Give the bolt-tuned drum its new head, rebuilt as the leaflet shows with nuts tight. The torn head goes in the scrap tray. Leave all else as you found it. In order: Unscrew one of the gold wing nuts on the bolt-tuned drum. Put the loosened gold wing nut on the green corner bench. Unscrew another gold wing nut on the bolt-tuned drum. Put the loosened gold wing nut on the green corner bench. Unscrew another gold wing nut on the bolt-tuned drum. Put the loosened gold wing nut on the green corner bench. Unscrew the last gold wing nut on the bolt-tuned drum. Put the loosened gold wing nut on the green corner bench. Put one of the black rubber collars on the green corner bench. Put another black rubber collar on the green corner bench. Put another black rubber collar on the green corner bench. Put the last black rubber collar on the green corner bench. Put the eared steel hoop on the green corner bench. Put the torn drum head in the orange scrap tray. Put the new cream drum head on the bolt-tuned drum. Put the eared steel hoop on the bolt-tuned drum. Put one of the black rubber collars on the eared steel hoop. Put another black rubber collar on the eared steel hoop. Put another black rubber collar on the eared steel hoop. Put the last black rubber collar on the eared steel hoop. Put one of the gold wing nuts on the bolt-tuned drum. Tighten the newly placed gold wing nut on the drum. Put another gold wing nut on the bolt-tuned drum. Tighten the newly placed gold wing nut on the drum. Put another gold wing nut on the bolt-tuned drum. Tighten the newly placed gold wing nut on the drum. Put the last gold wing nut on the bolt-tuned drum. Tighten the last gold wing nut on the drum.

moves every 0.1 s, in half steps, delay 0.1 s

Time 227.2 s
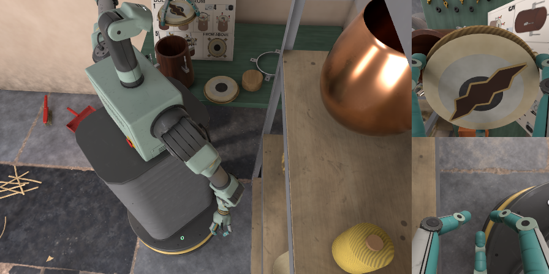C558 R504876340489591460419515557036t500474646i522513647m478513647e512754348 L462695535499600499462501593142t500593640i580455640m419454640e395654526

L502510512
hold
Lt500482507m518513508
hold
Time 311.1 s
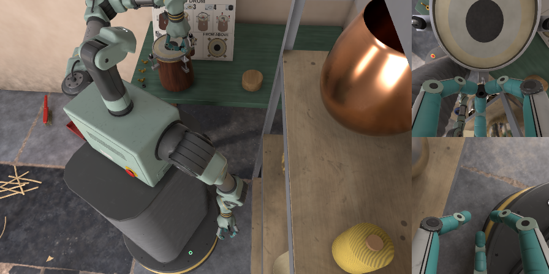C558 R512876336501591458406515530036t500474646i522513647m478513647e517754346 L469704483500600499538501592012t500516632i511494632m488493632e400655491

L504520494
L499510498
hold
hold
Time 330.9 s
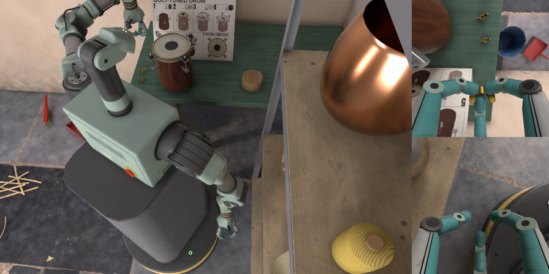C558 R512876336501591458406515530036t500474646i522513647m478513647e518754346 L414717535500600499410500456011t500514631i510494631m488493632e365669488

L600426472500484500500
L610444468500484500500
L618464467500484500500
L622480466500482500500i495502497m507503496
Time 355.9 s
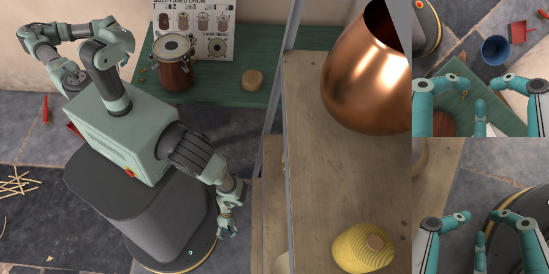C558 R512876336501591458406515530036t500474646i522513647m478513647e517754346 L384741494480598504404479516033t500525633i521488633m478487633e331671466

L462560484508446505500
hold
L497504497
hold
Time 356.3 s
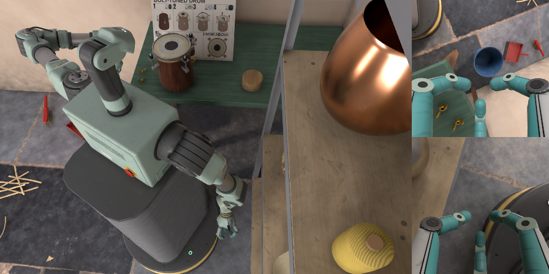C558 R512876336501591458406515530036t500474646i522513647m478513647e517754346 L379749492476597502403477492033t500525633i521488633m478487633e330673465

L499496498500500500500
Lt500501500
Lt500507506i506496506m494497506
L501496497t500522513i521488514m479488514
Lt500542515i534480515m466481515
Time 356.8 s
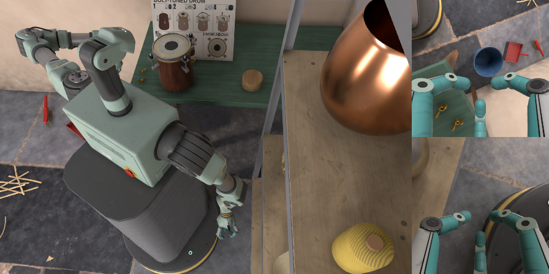C558 R512876336501591458406515530036t500474646i522513647m478513647e517754346 L378749492476597502403477492049t500533639i528484639m472484639e330673465

Lt500543508i539478508m461478508
Lt500535501
Li518490498m482489498
hold
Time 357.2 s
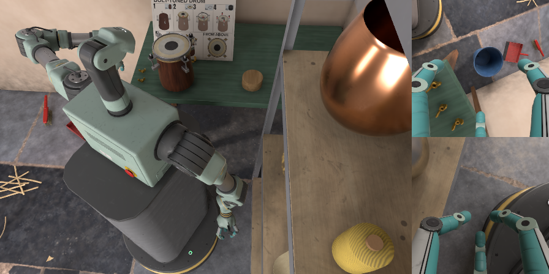C558 R511876336501591458406515530036t500474646i522513647m478513647e517754346 L379749492476597502403477492139t500579648i566462648m433462648e330673465

hold
L489514498497508499500t500495500i497502500m503502500
L476532498495518498500t500487500i490506500m510506500
L460560496492530496500t500488499
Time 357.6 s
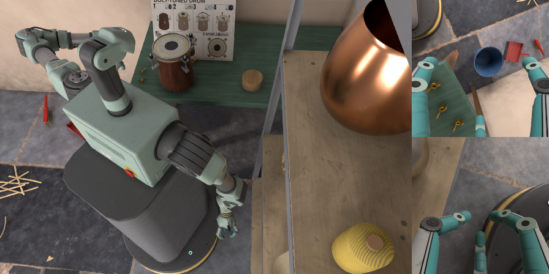C558 R512876336501591458406515530036t500474646i522513647m478513647e517754346 L377751492477597502403477496136t500575648i566462647m434462648e329673464

L452578492492538495500t500491499i491505499m508505499
L449598483489546493500t500495499i491505499m509505499
L451606476488550492500t500496500i491505500m509505500
L454612468490554491500t500495500i490506500m510506500
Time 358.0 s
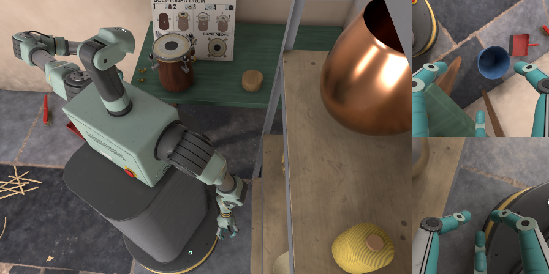C558 R511876336501591458406515530036t500474646i522513647m478513647e517754346 L369767491481598501404481523111t500565647i554469647m445468647e326674461

L458614462490554491500t500494500i489506500m510506500
L463614456492556490500t500492500i490506500m510506500
L468614452492554490500t500492500i490506500m510506500
L471612449494554489500t500492500i490506500m510506500e522532520
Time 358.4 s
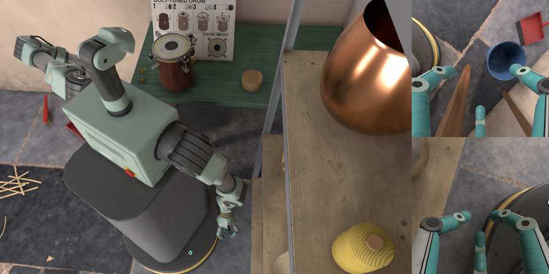C558 R512876336501591458406515530036t500474646i522513647m478513647e517754346 L362788484487599500417489554088t500557647i542476647m457475647e327678461

L473612444495554491500t500492500i490506500m510506500e527538522
L475608443495556491500t500492500i489506500m511506500
L475608439495556491500t500490500i489506500m511506500
L478608435497554491500t500488500i489506500m511506500
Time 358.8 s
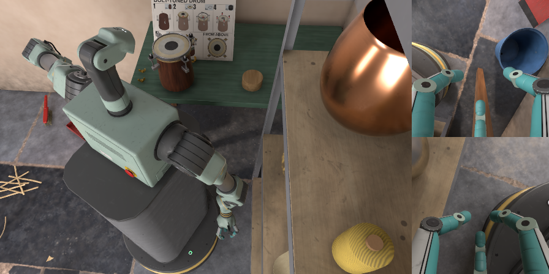C558 R512876336501591458406515530036t500474646i522513647m478513647e517754346 L357808474492600500439495579062t500547647i530483647m469482647e332686465

L479606431498554490500t500488500i495503500m509505500
L482604428498554490500t500488500i495503500m505503500e519586482
L483602425498556490500t500488500m504502500e508590465
L486600420498556494500t500498499i496502499m504502499e503596450
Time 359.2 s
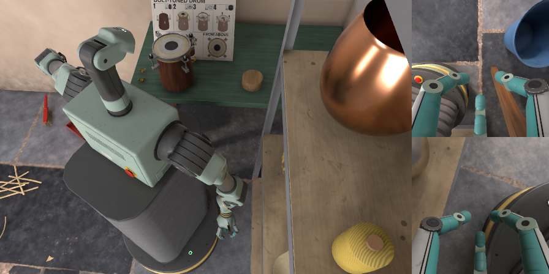C558 R512876336501591458406515530036t500474646i522513647m478513647e517754346 L354827462498600500468500595040t500531647i523487647m477487647e336701463

L485600418499556496500t500494498i489506496m511506496e499598434
L489596417500554500500t500498499i498501499m502501499e492598414
L488594415502554499500t500491498i492504497m507504497e487598394
L488592409503554501500t500500501i505497502m495497502e488594381
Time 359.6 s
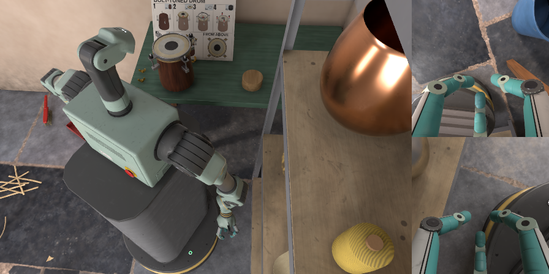C558 R512876336501591458406515530036t500474646i522513647m478513647e517754346 L353845448500600499501501600027t500526645i517490645m483490645e335718449

L484588406502554499500t500500501i500500501m499500500e497588377
L488578411502550499500t500501502i506497502m494497502e506578383
L489564419502544499500e511564396
L493548434503534501500e512548417
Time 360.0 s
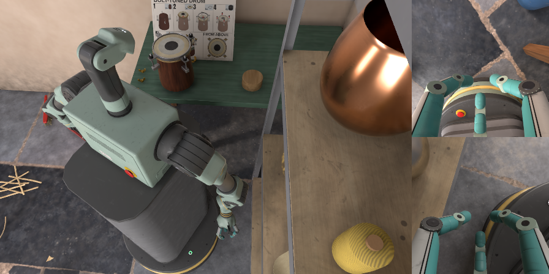C558 R512876336501591458406515530036t500474646i522513647m478513647e517754346 L350860432500600500531500595032t500526647i520488646m480489646e336732429

L495534451501526502500e512534440
L499518473
L501508487500508500500
hold
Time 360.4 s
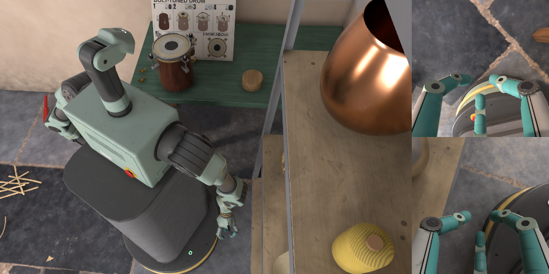C558 R511876336501591458406515530036t500474646i522513647m478513647e517754346 L350864426499600500542501591034t500525647i522488646m479488646e337737422

hold
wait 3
L501498502
hold
L501498504
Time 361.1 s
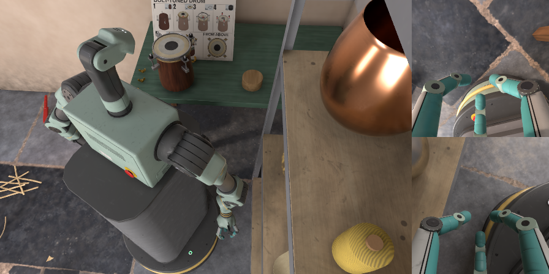C558 R512876336501591458406515530036t500474646i522513647m478513647e517754346 L350865426500600500543500591034t500525647i522488646m479488646e338737422

hold
hold
hold
hold
B498503495
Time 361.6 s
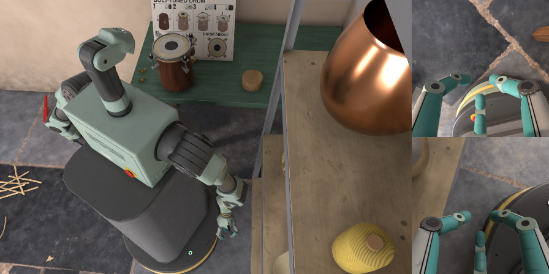C558 R512876336501591458406515530036t500474646i522513647m478513647e517754346 L350865426500600500543500591034t500525647i522488646m479488646e338737422

B494509487
L499498498 B490517477
B486524467
B482530458
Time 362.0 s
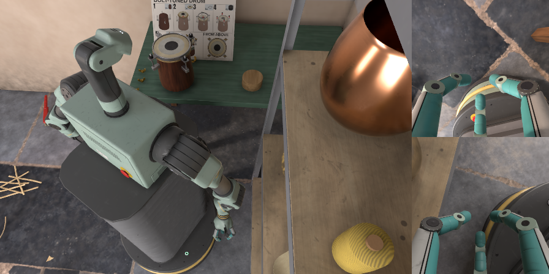C558 R504876332499591458408515535036t500474646i522513647m478513647e510754342 L347864431499600500548500588034t500525647i522488646m479488646e334737427

B478536449
B475542441
B473548433
B470553427
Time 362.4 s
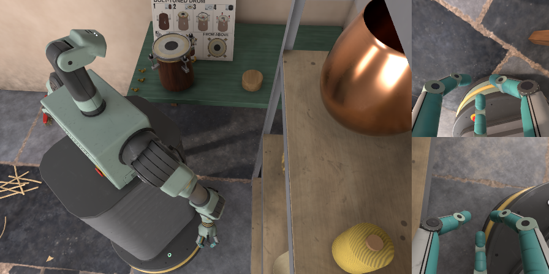C558 R479876323492591459414515549036t500474646i522513647m478513647e487754332 L341864446499600500561500579034t500525647i522488646m479488646e327737444

B468557422
B467560417
B467562414
B466563412
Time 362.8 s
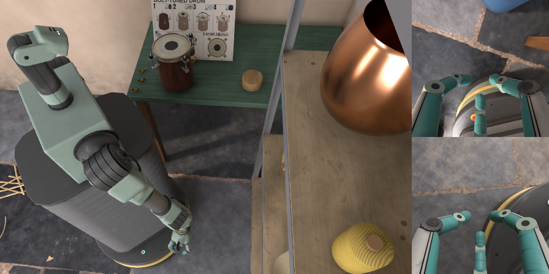C558 R443876318483591462428515567036t500474646i522513647m478513647e452754325 L335864468500600500577500564034t500525647i522488646m479488646e322737470

B465564412
B465564412
B465563413
B466561416
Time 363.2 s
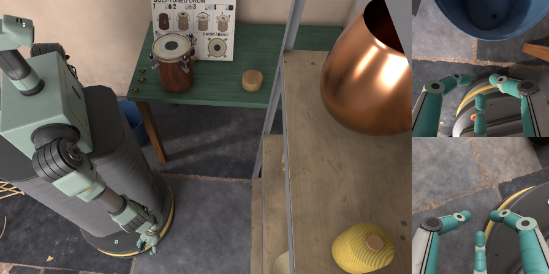C558 R403876321475591467446515583036t500474646i522513647m478513647e414754325 L335865493500600500590500543034t500525647i522488646m479488646e323737498

B468558420
B470555425
B472550430
B474545437
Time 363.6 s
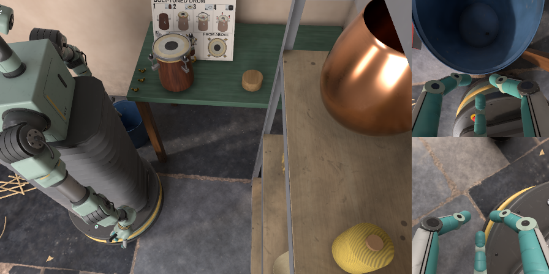C558 R370876332468591473465515592036t500474646i522513647m478513647e381754334 L340865515500600500597500523034t500525647i522488646m479488646e329737522

B478539445
B481533454
B484526463
B488519473
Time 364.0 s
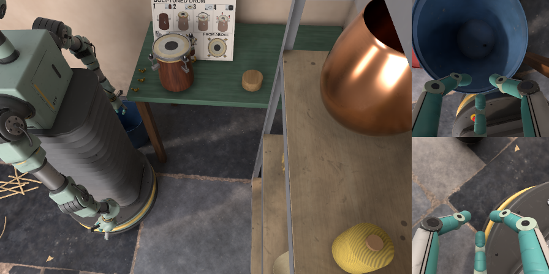C558 R350876343465591477478515596036t500474646i522513647m478513647e362754343 L346865528500600500600500509034t500525647i522488646m479488646e336737536

B492512483
B497505492
hold
hold
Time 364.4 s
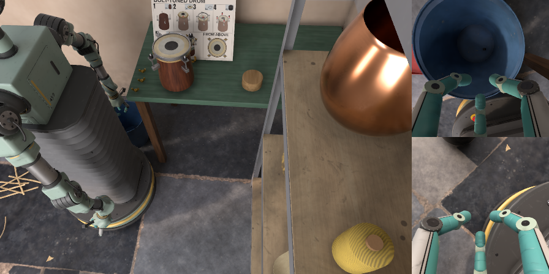C558 R346876345464591479481515597036t500474646i522513647m478513647e358754345 L347865530500600500600500506034t500525647i522488646m479488646e337737539

hold
hold
hold
R497480486
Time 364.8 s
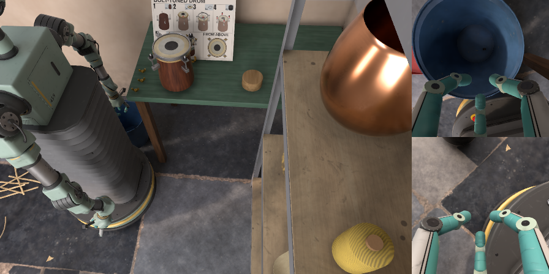C558 R346876345464591479481515597036t500474646i522513647m478513647e358754345 L347865530500600500600500506034t500525647i522488646m479488646e337737539

R498456471
R496424448
R494402436
R490386427
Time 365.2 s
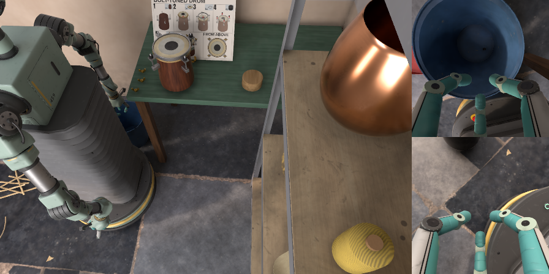C558 R346865338464591478481516597036t500474646i522513647m478513647e361746328 L347865530500600500600500506034t500525647i522488646m479488646e337737539

R491382424
R491380424
R492384426e494400396
R492394433e492406414
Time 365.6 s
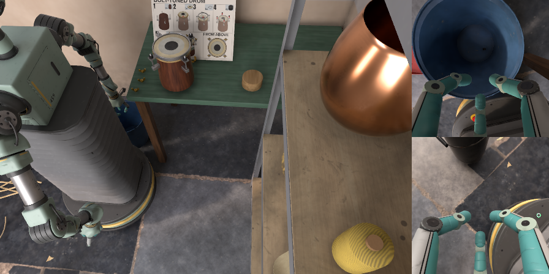C558 R345845325465591479481515597036t500474646i522513647m478513647e360729306 L347865530500600500600500506034t500525647i522488646m479488646e337737539

R492412443e490422433
R495444463
hold
hold
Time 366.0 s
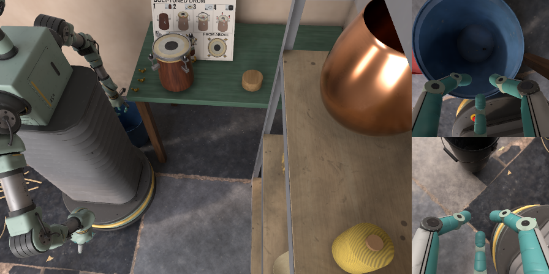C558 R344833318464591479481515597036t500474646i522513647m478513647e359718297 L347865530500600500600500506034t500525647i522488646m479488646e337737539

hold
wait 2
R498500501 L498500501
R498504501e500506500 L498506501e500506500
R498514501e500516500 L500514500e500516500
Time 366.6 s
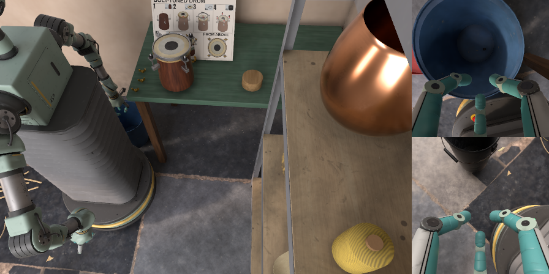C558 R344834318464591479481515597036t500474646i522513647m478513647e359719297 L347865530500600500600500506034t500525647i522488646m479488646e337737539

R500524500e500526500 L499524498e500526500
R500534500e500536500 L500534500e501536502
R500542500e499544498 L500542500e501544502
R498550501e500552500 L500552500e502552499
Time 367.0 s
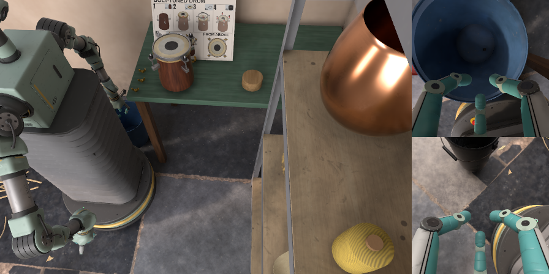C558 R344840318464591479481515597036t500474646i522513647m478513647e359725297 L347871530500600500600500506034t500525647i522488646m479488646e338743539

R498558501e501558502 L500558500e502558495
R498562501e500560506 L498562501e505562490
R498558501e500558504 L500558500e504558492
R499550498e500552500 L500552500e501552497
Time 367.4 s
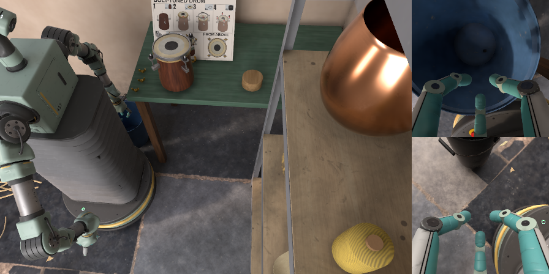C558 R344850318464591479481515597036t500474646i522513647m478513647e359735298 L347881530500600500600500506034t500525647i522488646m479488646e338753537

R499548498e499550498 L500548500e498550501
R499548498e500550500 L498548501e498550501
R498548501e500550500 L498546501e501548502
R498548501e501550502 L500548500e502550499
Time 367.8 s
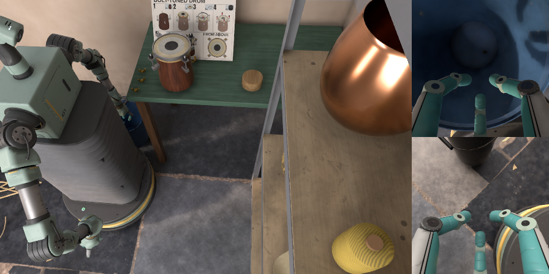C558 R344859318464591479481515597036t500474646i522513647m478513647e359744298 L347890530500600500600500506034t500525647i522488646m479488646e338762537

R498548501e500550500 L500548500e502550499
R500546500e500548500 L500548500e500550500
R500546500e499548498 L500546500e499548503
R500548500e500550500 L500550500e500552500
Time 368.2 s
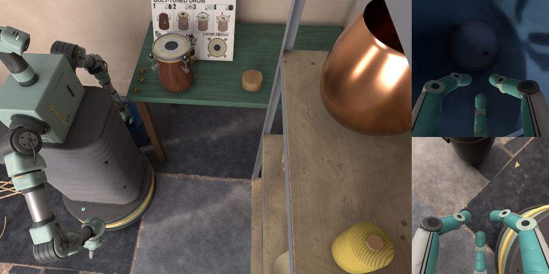C558 R344868318464591479481515597036t500474646i522513647m478513647e359752298 L347899530500600500600500506034t500525647i522488646m479488646e338771537

R500550500e500552500 L498550501e500552500
R498548501e500550500 L500550500e500552500
R498550501e500552500 L500550500e500552500
R498548501e500550500 L500548500e499550503
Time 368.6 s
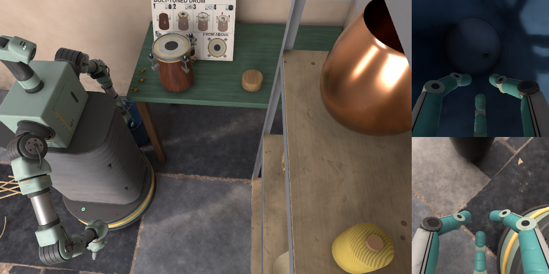C558 R344877318464591479481515597036t500474646i522513647m478513647e359761298 L347908530500600500600500506034t500525647i522488646m479488646e338780537

R500552500e501554502 L500552500e500552500
R500548500e502552499 L500548500e499550503
R500550500e500552500 L500550500e500552500
R500550500e500552500 L500550500e500552500
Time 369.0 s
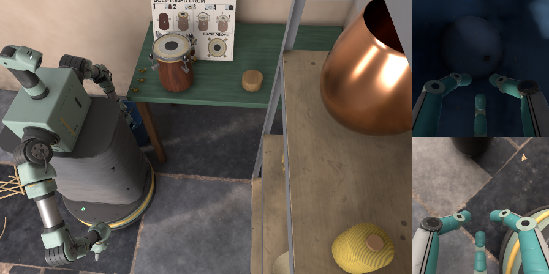C558 R344886318464591479481515597036t500474646i522513647m478513647e359770298 L347917530500600500600500506034t500525647i522488646m479488646e338789537

R500550500e500552500 L498552501e502552499
R500550500e500552500 L500550500e500552500
R500550500e500552500 L500550500e500552500
R500550500e500552500 L500550500e500552500
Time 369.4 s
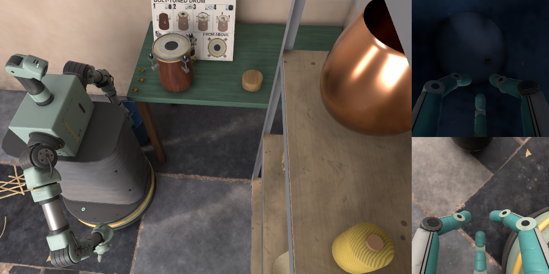C558 R344895318464591479481515597036t500474646i522513647m478513647e359780298 L347926530500600500600500506034t500525647i522488646m479488646e338798537

R498550501e500552500 L498550501e501552502
R498550501e500552500 L500550500e500552500
R500548500e500550500 L500548500e500550500
R499546498e500548500 L500546500e500548500
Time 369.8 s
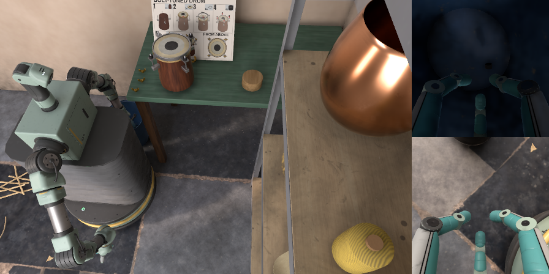C558 R344904318464591479481515597036t500474646i522513647m478513647e359789298 L347935530500600500600500506034t500525647i522488646m479488646e338807537

R500542500e501544497 L500542500e498544505
R498534501e500538494 L500534500e494538513
R500524500e500528494 L500524500e495528510
R500512500e499516496 L500512500e498516507
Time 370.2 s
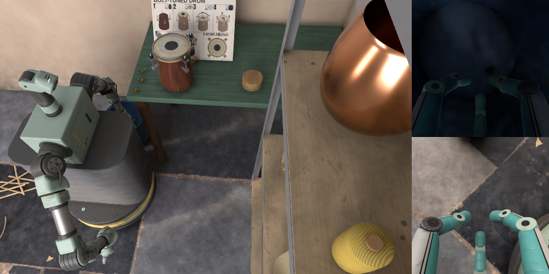C558 R344911318464591479481515597036t500474646i522513647m478513647e359796297 L347942530500600500600500506034t500525647i522488646m479488646e337814539

hold
hold
hold
hold
L508508497500484500500
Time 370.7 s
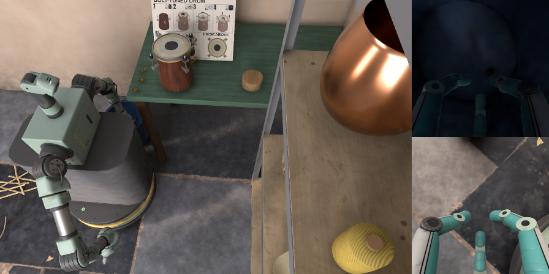C558 R344911318464591479481515597036t500474646i522513647m478513647e359796297 L347942530500600500600500506034t500525647i522488646m479488646e337815539

L514518497500468500500e499520479
L519532495499456498500e506532464
L516540496500456500500e515538454
L512542498500458500500
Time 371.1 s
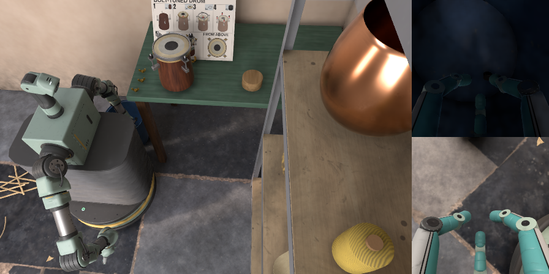C558 R344911318464591479481515597036t500474646i522513647m478513647e359797297 L350947530500600500596500528034t500525647i522488646m479488646e338819534

L506538498500464500500
L502528499500476500500
L503518501
L505508507
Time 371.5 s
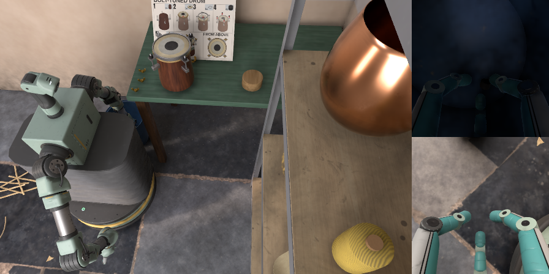C558 R344911318464591479481515597036t500474646i522513647m478513647e359797297 L351953529499600500590501543034t500525647i522488646m479488646e343824527

L506504511
L507500512
L506500515
L507498514
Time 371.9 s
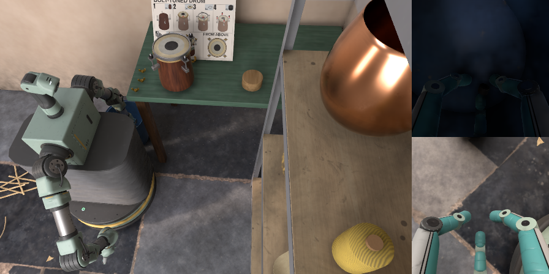C558 R344911318464591479481515597036t500474646i522513647m478513647e359797297 L352953531499600500590501543034t500525647i522488646m479488646e347825527

L506498515
L506496504
L508494497
L509490490
